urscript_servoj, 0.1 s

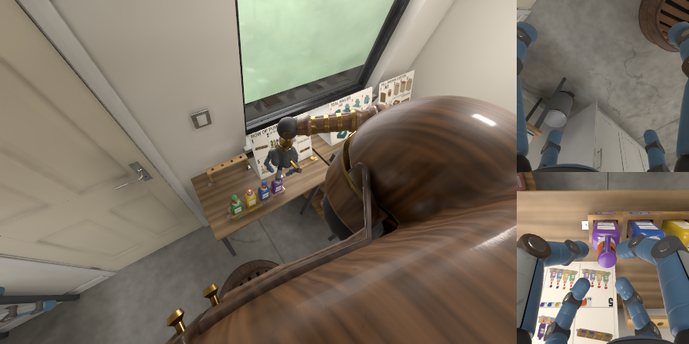R joints 87 85 -115 131 69 -75 8, 438 -415 1018, 0 0 -100, 77 64 0, 57, tips 0 -38 179, 37 0 179, 0 39 179, -40 0 179. L joints -75 -66 103 137 82 -116 117, 366 515 1194, 0 0 -100, 0 -100 0, 195, tips 0 110 179, 110 0 179, 0 -110 179, -110 0 179. Torso joints 499. Base. Head -35 55. Camera 93 -40 1732, 47 -33 -82, -57 -82 0
servoj([1.5177, 1.4849, -1.9995, 2.2872, 1.2128, -1.3108, 0.1390]) # right
rq_move(180) # right
set_thumb([0.000, -0.038, 0.179]) # right
set_index([0.037, 0.000, 0.179]) # right
set_middle([0.000, 0.039, 0.179]) # right
set_ring([-0.040, 0.000, 0.179]) # right
servoj([-1.3064, -1.1546, 1.7917, 2.3904, 1.4277, -2.0166, 2.0471]) # left
rq_move(0) # left
set_thumb([0.000, 0.110, 0.179]) # left
set_index([0.110, 0.000, 0.179]) # left
set_middle([0.000, -0.110, 0.179]) # left
set_ring([-0.110, 0.000, 0.179]) # left
set_torso([0.499])
set_base([0.000, 0.000, 0.0000])
set_head([-0.6075, 0.9631])

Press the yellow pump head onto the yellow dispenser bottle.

servoj([1.5557, 1.5331, -1.9874, 2.2353, 1.2718, -1.2704, -0.0202]) # right
rq_move(174) # right
set_thumb([0.000, -0.041, 0.179]) # right
set_index([0.041, 0.000, 0.179]) # right
set_middle([0.000, 0.041, 0.179]) # right
set_ring([-0.041, 0.000, 0.179]) # right
servoj([-1.3074, -1.1551, 1.7927, 2.3905, 1.4289, -2.0169, 2.0483]) # left
set_base([0.000, 0.000, -0.0003])
